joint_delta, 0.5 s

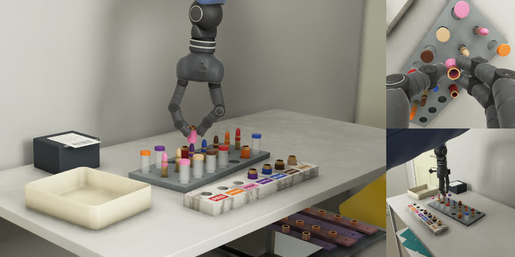R joints 112 21 -111 102 -70 13 142, 773 -11 120, 7 3 -100, 88 47 8, 11, tips 0 -17 176, 15 16 177, -15 17 178. Torso joints 571. Camera 67 1276 472, 47 -85 -24, -87 -49 2

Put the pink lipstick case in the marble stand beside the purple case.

R502484526636518474499489t500511496i500492498m500491497
